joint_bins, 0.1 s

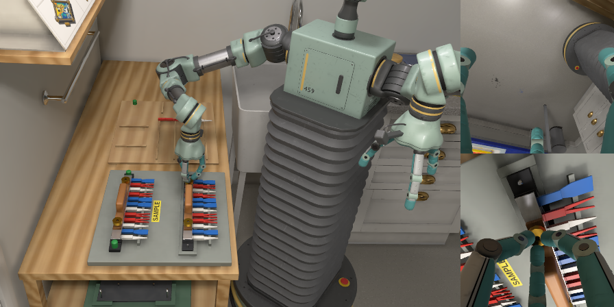R joints 55 52 -67 116 -149 115 121, 419 -267 885, 0 0 -100, 17 98 0, 9, tips 0 -12 148, 11 7 147, -11 6 147. L joints 131 46 -114 75 -112 131 -112, 511 367 1260, 0 0 -100, 0 -100 0, 142, tips 0 82 147, 71 -41 147, -71 -41 147. Torso joints 422. Base. Camera 1352 494 1818, -69 -45 -57, -59 81 7

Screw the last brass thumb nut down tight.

135 129 119 128 133 121 89 11 128 128 128 128 128 128 128 128 128 128 128 128 128 128 128 128 255 128 128 128 128 128 128 128 128 128 128 128 128 128
